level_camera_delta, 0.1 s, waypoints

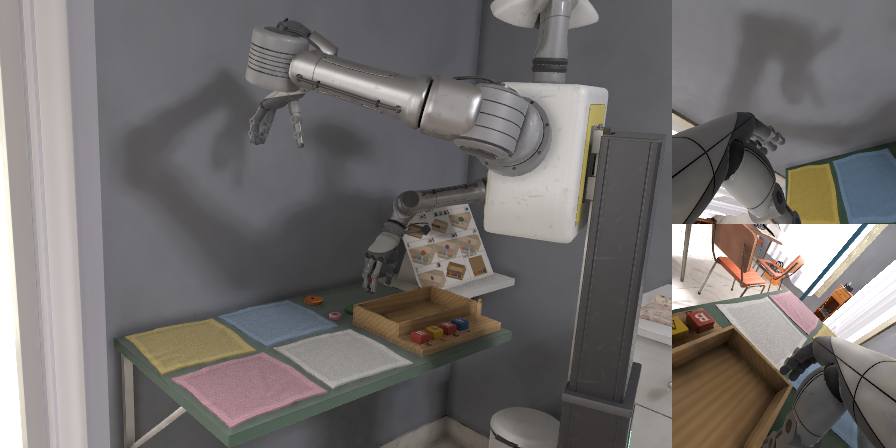R 152 556 1729, -3 100 2, -62 0 -78, 81, tips 11 3 134, 26 99 136, 7 99 136, -11 44 71. L -129 141 1545, 0 100 0, 87 0 -49, 104, tips 9 10 133, 25 -112 135, 6 -113 135, -11 -113 131. Base. Camera 669, 1 22 98, 100 -4 0

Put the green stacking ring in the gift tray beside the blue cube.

R480504522499524498499t500501500i500499500m500500500r500500500 L500500499500500500500 B500500500
